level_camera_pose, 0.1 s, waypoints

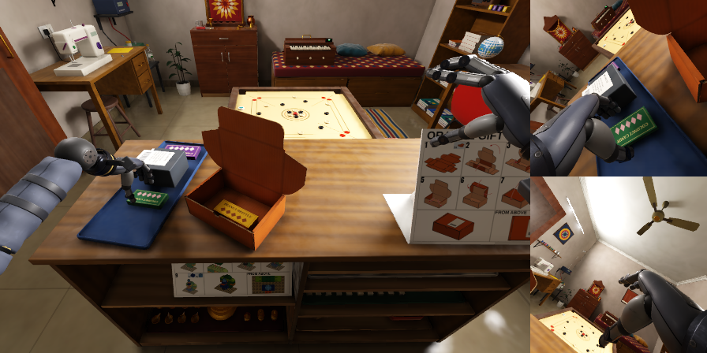R 292 173 388, -33 47 82, -18 -88 44, 96, tips 15 -12 123, 21 104 125, 4 107 125, -13 107 122, -28 104 102. L -370 492 529, 1 100 0, -19 0 -98, 70, tips 15 -4 124, 21 -90 126, 4 -90 125, -13 -90 122, -27 -88 109. Base. Head 0 40. Camera 555, 0 64 77, 100 0 0
R573543347467547582482412544096t500500500i500500500m500500500r500500500l500500500 L407623382501600500481500402070t500500500i500500500m500500500r500500500l500500500 B500500500 E500500

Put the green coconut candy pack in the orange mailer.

R573543347467548581483412545095i500502500 L408634383501600500482500402070m500501500l499497499 E497500
